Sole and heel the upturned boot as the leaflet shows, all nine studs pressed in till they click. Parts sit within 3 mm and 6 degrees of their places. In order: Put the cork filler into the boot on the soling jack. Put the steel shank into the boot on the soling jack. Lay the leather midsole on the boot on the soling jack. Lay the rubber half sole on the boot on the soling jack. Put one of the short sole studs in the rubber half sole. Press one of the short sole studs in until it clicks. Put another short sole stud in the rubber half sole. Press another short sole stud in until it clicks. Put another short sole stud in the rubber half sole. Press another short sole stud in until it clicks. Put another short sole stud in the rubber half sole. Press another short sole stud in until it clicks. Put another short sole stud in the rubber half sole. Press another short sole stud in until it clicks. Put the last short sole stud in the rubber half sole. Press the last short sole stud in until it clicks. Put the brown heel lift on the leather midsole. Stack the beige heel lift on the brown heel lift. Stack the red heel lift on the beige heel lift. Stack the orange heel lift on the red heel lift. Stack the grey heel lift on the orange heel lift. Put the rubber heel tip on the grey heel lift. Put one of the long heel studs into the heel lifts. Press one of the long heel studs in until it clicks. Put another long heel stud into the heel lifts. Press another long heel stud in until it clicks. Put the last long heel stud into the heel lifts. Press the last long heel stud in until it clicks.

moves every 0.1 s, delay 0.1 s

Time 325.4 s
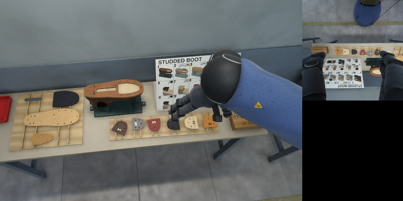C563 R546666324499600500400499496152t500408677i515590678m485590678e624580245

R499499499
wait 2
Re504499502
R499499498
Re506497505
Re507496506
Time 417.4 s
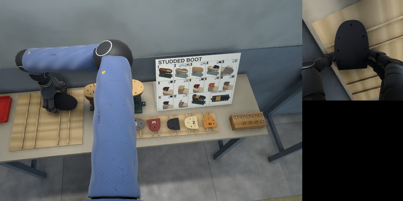C563 R381770388500600499470499405095t500439676i515555678m485556678e476638356

R499483496
R499489497
R499494499
hold
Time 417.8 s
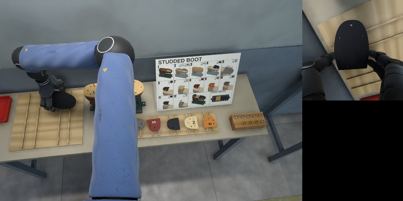C563 R381764387500600500470500405095t500439676i515555678m485556678e477634356

hold
hold
R501493498
R503487496
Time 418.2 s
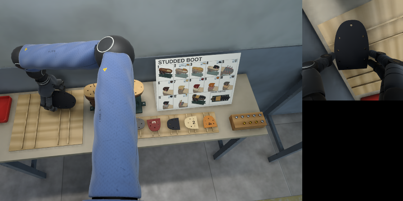C563 R381764387500600500470500405095t500439676i515555678m485556678e477634356

R506476494500499499500e507483501
R508467491500497499500e511476500
R510456490500497500500e516472499
R513451488500497500500e520471498
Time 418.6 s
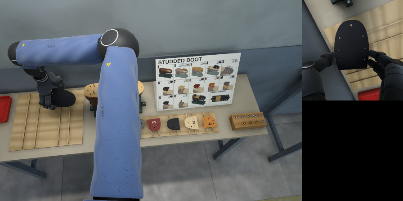C563 R385753385500600501473501404095t500439676i515555678m485556678e481627356

R515446489499497500500e522468497
R517449488499496499500e521470496
R521452488499496499500e526469494
R527455488499496499500e530468492
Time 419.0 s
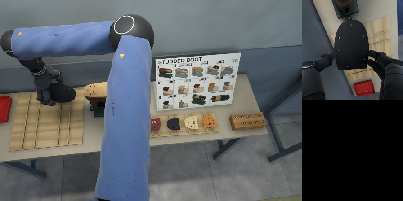C563 R392732380500600501478501403095t500439676i515555678m485556678e491613355

R535459490499496500500e533458488
R541465491499495500500e537461486
R547474493499495499500e543474486
R551482494499496499500e547488487
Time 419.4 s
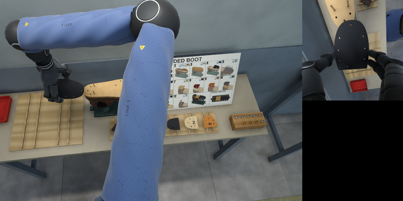C563 R408716376499600501484501401095t500439676i515555678m485556678e506597350

R553491496499496499500e548496487
R554496498499496500500e549498485
R554501498499496500500e547501484
R554502498500497499500e545504484
